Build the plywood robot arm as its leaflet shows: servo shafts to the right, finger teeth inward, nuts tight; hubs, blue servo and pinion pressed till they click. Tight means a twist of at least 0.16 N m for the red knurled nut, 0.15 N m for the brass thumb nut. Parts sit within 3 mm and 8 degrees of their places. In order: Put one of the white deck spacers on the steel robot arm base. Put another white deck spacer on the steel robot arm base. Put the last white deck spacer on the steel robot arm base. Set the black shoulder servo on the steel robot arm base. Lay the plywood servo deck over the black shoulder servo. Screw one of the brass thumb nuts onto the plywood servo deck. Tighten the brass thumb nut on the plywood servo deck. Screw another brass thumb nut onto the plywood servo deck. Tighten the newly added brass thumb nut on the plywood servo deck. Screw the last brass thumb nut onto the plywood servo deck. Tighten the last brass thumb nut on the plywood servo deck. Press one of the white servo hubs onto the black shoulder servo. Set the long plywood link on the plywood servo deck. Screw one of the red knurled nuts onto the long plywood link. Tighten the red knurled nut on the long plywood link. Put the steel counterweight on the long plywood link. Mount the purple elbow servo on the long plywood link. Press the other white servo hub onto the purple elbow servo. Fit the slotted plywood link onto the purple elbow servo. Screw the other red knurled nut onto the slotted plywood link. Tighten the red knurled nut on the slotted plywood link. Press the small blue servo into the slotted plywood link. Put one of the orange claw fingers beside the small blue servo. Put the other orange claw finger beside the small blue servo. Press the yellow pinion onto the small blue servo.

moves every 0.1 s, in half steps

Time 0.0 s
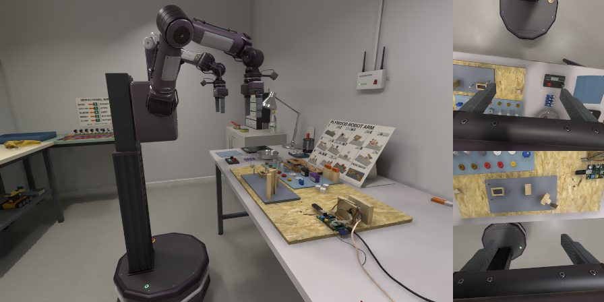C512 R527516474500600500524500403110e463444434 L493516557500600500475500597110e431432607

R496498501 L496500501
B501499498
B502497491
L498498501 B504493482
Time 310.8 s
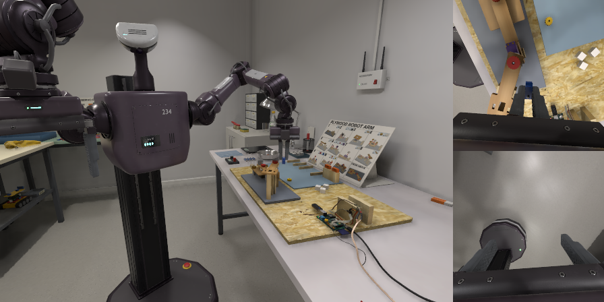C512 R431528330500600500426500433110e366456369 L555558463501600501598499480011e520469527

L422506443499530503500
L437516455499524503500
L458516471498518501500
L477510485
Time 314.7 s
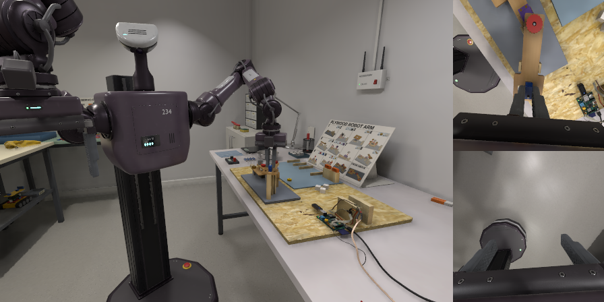C512 R431528330500600500426500433110e366456369 L542563453500600500592500461011e524468522

hold
hold
L499502503
L499508503
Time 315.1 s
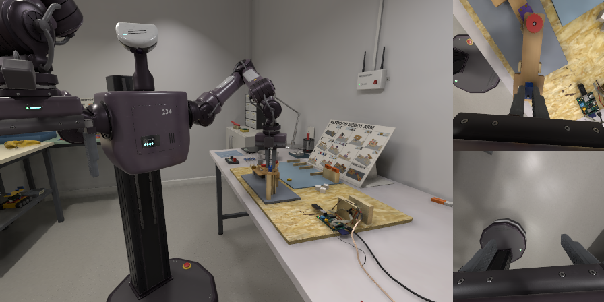C512 R431528330500600500426500433110e366456369 L542564453500600500592500461011e524468522

L499510503
L498510501
L498510501
L498510501
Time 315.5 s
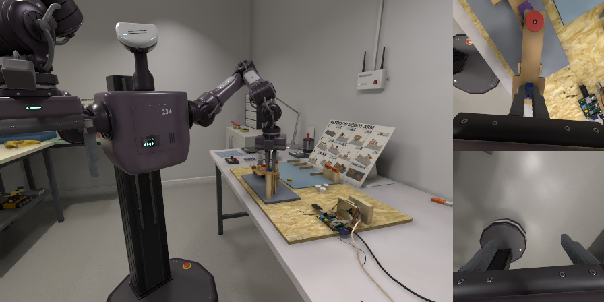C512 R431528330500600500426500433110e366456369 L542566453500600500592500461011e525469521

L499508503
L499498503
hold
hold
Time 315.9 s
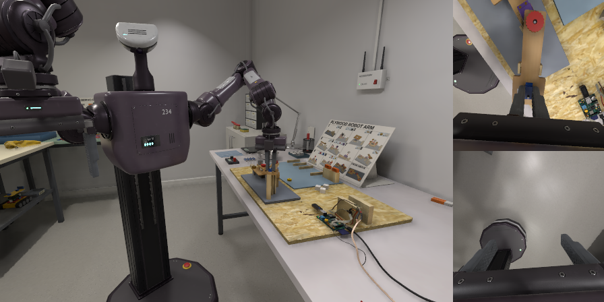C512 R431528330500600500426500433110e366456369 L542566453500600500592500461011e525469521

hold
hold
hold
L498504501
L498506501
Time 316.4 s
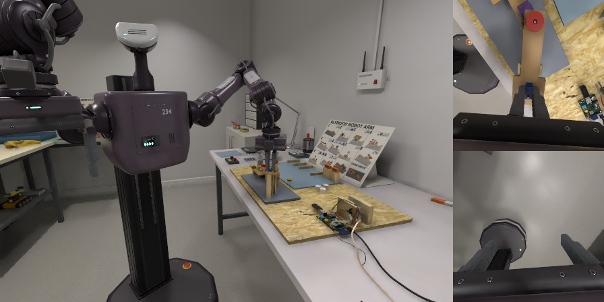C512 R431528330500600500426500433110e366456369 L542566453500600500592500461011e525469521

L499510503
L499512503
L499514503
L499512503
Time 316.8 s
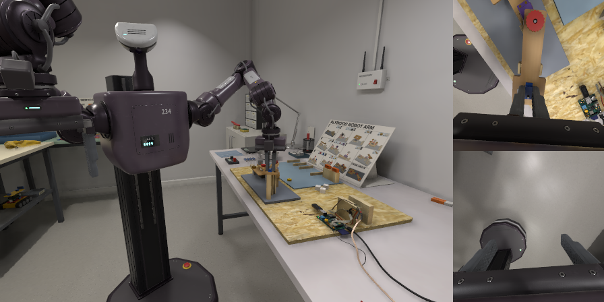C512 R431528330500600500426500433110e366456368 L542567453501600500592499461011e525469521

L499506503
L499500503
hold
hold
hold
